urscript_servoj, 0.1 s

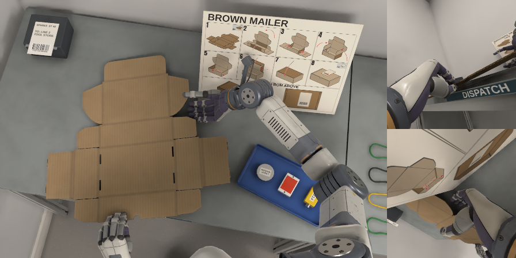R joints 28 28 -32 76 73 -59 119, 618 -121 73, 37 92 -15, 1 -16 -99, 80, tips 15 -1 124, 21 94 126, 4 95 125, -13 95 122, -28 96 107. L joints -15 34 -54 88 -123 -71 154, 355 155 27, 91 -25 -34, -38 -12 -92, 0, tips 14 -37 124, 20 -50 125, 6 -51 125, -12 -51 122, -28 -48 109. Torso joints 841. Camera 129 4 1245, 32 -9 -94, -29 -96 -1
servoj([0.4844, 0.4905, -0.5668, 1.3202, 1.2664, -1.0251, 2.0776]) # right
rq_move(42) # right
set_thumb([0.015, -0.001, 0.124]) # right
set_index([0.021, 0.094, 0.126]) # right
set_middle([0.004, 0.095, 0.125]) # right
set_ring([-0.013, 0.095, 0.122]) # right
set_little([-0.028, 0.096, 0.107]) # right
servoj([-0.2614, 0.5960, -0.9470, 1.5351, -2.1453, -1.2379, 2.6825]) # left
rq_move(255) # left
set_thumb([0.014, -0.037, 0.124]) # left
set_index([0.020, -0.050, 0.125]) # left
set_middle([0.006, -0.051, 0.125]) # left
set_ring([-0.012, -0.051, 0.122]) # left
set_little([-0.028, -0.048, 0.109]) # left
set_torso([0.841])

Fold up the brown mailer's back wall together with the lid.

servoj([0.5587, 0.4166, -0.6077, 1.2285, 1.2691, -1.0680, 2.0109]) # right
set_middle([0.004, 0.094, 0.125]) # right
servoj([-0.2613, 0.5967, -0.9471, 1.5365, -2.1419, -1.2358, 2.6878]) # left
set_thumb([0.020, -0.072, 0.106]) # left
set_index([0.019, -0.034, 0.117]) # left
set_middle([0.005, -0.040, 0.119]) # left
set_ring([-0.012, -0.046, 0.119]) # left
set_little([-0.027, -0.048, 0.109]) # left
